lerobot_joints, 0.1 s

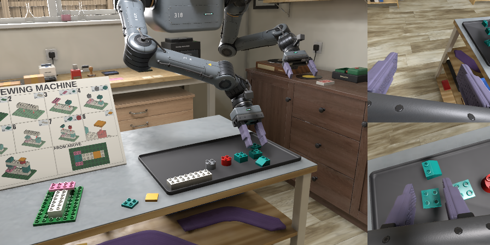R joints 55 16 -94 87 -34 -71 -51, 536 -10 57, 69 -7 -72, -9 -100 0, 44. L joints -43 9 55 135 -66 -6 -146, 295 395 202, 82 -27 -51, -34 -94 -5, 94. Torso joints 656. Base. Camera 1356 -631 471, -86 39 -32, 42 91 -3
{"right_j1.pos": 55.3, "right_j2.pos": 16.0, "right_j3.pos": -94.4, "right_j4.pos": 86.6, "right_j5.pos": -33.7, "right_j6.pos": -70.8, "right_j7.pos": -50.6, "right_grip.pos": 46, "left_j1.pos": -42.8, "left_j2.pos": 8.8, "left_j3.pos": 54.7, "left_j4.pos": 134.7, "left_j5.pos": -66.1, "left_j6.pos": -5.5, "left_j7.pos": -145.9, "left_grip.pos": 100, "t1.pos": 655.7, "forward.pos": 0.0, "left.pos": 0.0, "turn_left.pos": 0.0}

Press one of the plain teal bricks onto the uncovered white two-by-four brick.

{"right_j1.pos": 55.3, "right_j2.pos": 15.9, "right_j3.pos": -94.5, "right_j4.pos": 86.6, "right_j5.pos": -33.5, "right_j6.pos": -70.7, "right_j7.pos": -50.6, "right_grip.pos": 46, "left_j1.pos": -42.8, "left_j2.pos": 8.8, "left_j3.pos": 54.7, "left_j4.pos": 134.7, "left_j5.pos": -66.1, "left_j6.pos": -5.5, "left_j7.pos": -145.9, "left_grip.pos": 100, "t1.pos": 655.7, "forward.pos": 0.0, "left.pos": -0.1, "turn_left.pos": 0.0}
